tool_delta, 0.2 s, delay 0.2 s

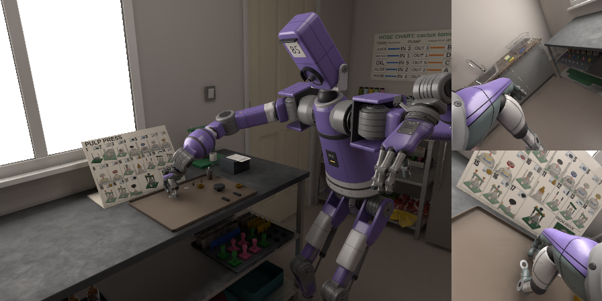R -261 602 1320, 0 100 0, -61 0 79, 17, tips 17 25 107, 17 69 108, 6 44 74, -10 40 66. L 370 289 686, 0 100 0, 84 0 55, 96, tips 15 12 123, 21 -106 124, 4 -106 125, -13 -107 122. Base. Camera 611, -1 29 96, 100 3 0

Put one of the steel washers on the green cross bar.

R500500510500500500498t500503499i500497500m499500500r500500500 B500500500
